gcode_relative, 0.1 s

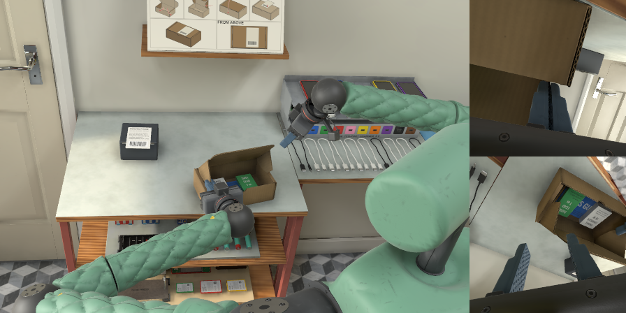R 728 -131 230, 43 18 -89, -62 77 -14, 48. L 750 93 90, 98 1 -22, -1 100 -2, 2. Base. Camera -292 509 1062, 72 -34 -61, -36 -93 8

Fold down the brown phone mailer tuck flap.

T1 G91 G1 X6.9 Y9.3 Z4.6 A-2.6 B3.1 C5.4 S54.7
T2 G91 G1 X0.0 Y0.0 Z0.0 A0.0 B0.0 C0.0 S0.0
